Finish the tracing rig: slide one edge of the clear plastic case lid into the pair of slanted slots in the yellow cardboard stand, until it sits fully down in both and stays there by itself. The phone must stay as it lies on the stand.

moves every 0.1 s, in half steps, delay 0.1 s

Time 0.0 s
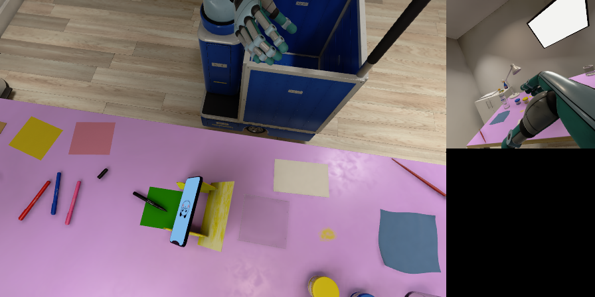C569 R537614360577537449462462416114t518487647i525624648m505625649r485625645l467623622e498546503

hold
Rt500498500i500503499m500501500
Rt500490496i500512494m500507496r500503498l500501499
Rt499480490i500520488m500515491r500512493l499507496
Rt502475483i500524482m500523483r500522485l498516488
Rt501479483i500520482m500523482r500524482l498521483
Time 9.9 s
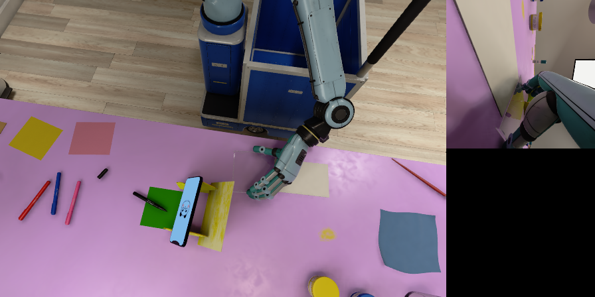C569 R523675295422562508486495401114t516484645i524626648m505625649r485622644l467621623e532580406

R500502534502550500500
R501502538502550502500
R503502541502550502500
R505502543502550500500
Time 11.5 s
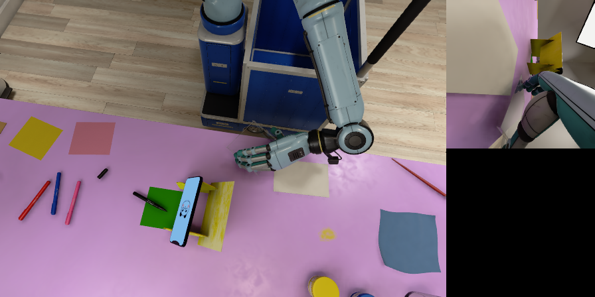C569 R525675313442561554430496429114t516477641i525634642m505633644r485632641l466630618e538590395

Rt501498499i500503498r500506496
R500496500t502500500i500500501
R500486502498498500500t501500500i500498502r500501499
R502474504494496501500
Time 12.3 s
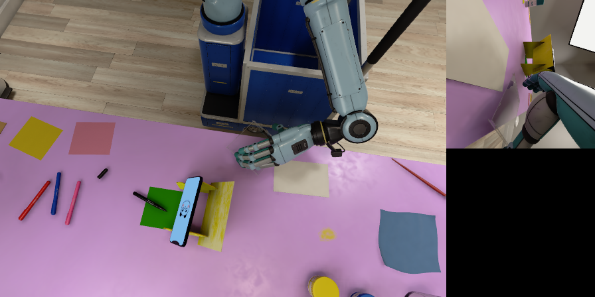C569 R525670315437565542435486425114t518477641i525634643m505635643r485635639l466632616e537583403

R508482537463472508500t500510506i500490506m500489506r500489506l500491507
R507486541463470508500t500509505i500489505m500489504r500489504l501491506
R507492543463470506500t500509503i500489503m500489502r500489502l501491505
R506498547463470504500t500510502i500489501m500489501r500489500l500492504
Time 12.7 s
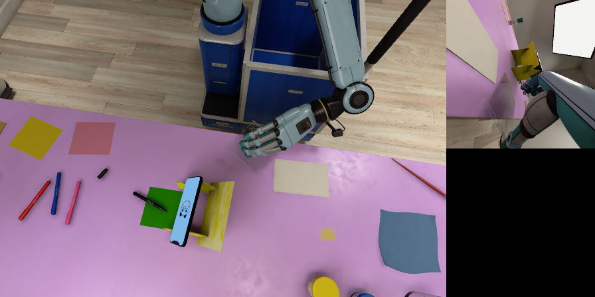C569 R526667320429568517449467420114t518488647i525620649m505622649r485621645l467620624e536575416

R506500549464470502500t500511501i500491500m500489500r500489500l500492504
R506502551464470500500t500507500i500492499m500489500r500490500l500493503
R504504553462468498500t500501500i500491500m500490500r500490500l500493503
R504508553464468496500t500501500i500490500m500490500r500489500l500493502
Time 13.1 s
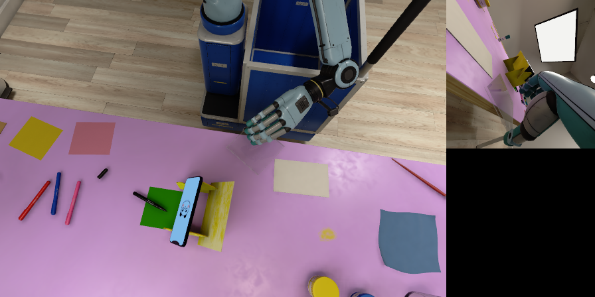C569 R527668327428569490463450422092t518498648i525608649m505608649r485608645l467611628e533570428

R502510553465468492500t500505500i500489500m500489500r500489500l500491502
R502512551465468490500t500509500i500489500m500489500r500489500l500490501
R500514548465468490500t500510500i500489500m500489500r500489500l500490500
R499516546467468490500t500510500i500489500m500489500r500489500l500490500
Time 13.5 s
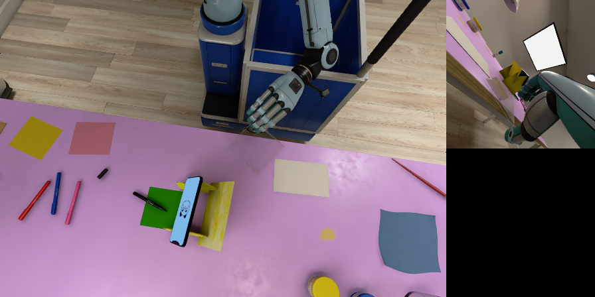C569 R528669334435567463475436428071t518506648i525594649m505594649r485593645l467598630e529567439

R499516542467468488500t500510500i500489500m500489500r500490500l500490500
R498516538467468488500t500510500i500495500m500495500r500495500l500495500
R496516532467466486500t500510500i500496500m500496500r500497500l500496500
R495518528469466486500t500511500m500498500l500496500
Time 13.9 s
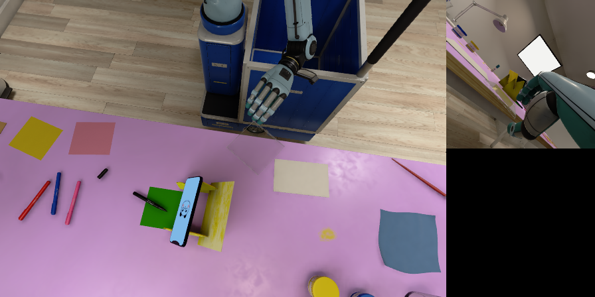C569 R528671339448561440483424437049t518518648i525585649m505585649r485584645l467589630e524569445

R495518522469466486500t500511500
R494518517469466486500t500504499i500497500m500498500
R495516511472468485500t500502499i500499500m500499500
R493514505476470485500t500501500e478532497
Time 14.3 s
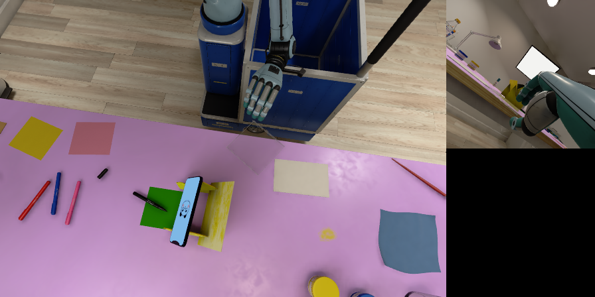C569 R528674341466553422488415448038t518526648i525582649m505582649r485584645l467585630e521573446

R494514499483476488500t500502500m500501500
R495512495487484492500
hold
R498504498496496498500t500501500
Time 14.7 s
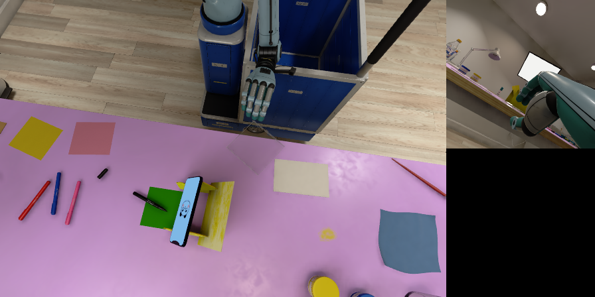C569 R527675340477547415488412454037t518528648i525582649m505583649r485584645l467585630e518577445

hold
hold
hold
R497500490
R494500481
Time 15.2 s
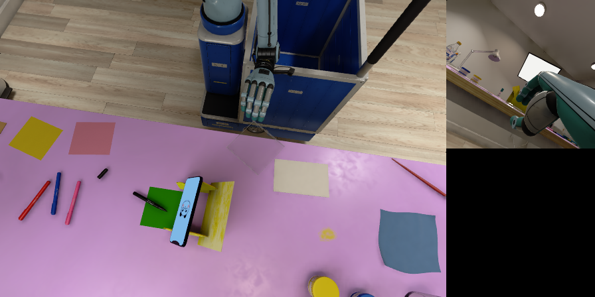C569 R527676340479547414488412454036t518529648i525582649m505583649r485584645l467585630e518577444

R493500471
R492500467
R492498465
R490500467t500501500i500498500m500498500r500498500l500498500
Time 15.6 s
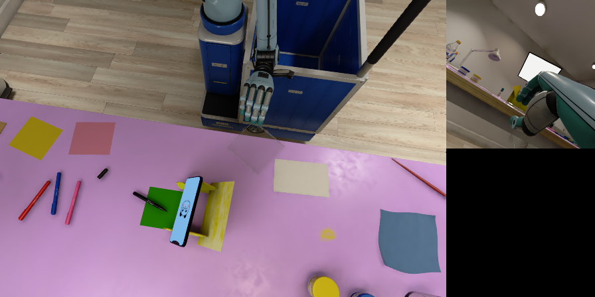C569 R526676336479547414488412454036t518529648i525582649m505583649r485584645l467585630e518578442

R491500471t500504500i500495500m500495500r500495500l500495500
R493500475t500504500l500495500
Rt500504500i500495500m500495500r500495500l500494500
Rt500504500i500495500m500495500r500495500l500494500
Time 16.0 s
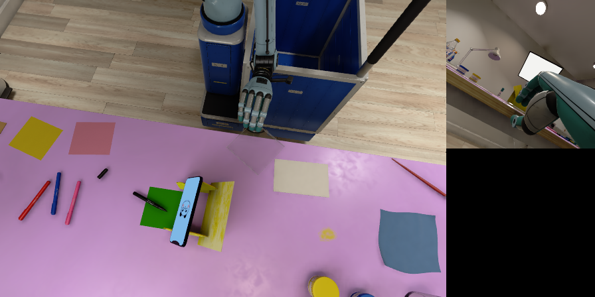C569 R525676331479547414488412454028t518532648i525578649m505578649r485579645l467581630e517579439

R500498498t500504500i500495500m500495500r500495500l500494500
Rt500504500i500495500m500495500r500495500l501494500
Rt499504500i500495500m500495500r500495500l501494500
Rt499504500i500495500m500495500r500495500l500494500
